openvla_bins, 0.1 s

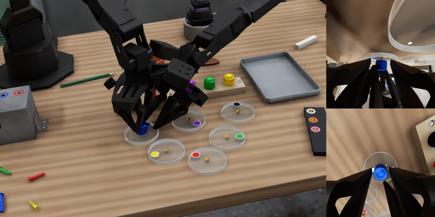R -47 28 849, 8 81 58, 25 -58 78, 31. L -24 23 868, -59 81 -5, 61 41 -68, 36. Camera 1258, -9 -81 -57

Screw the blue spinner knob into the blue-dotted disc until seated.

128 128 128 131 158 149 72 128 128 128 129 127 128 139
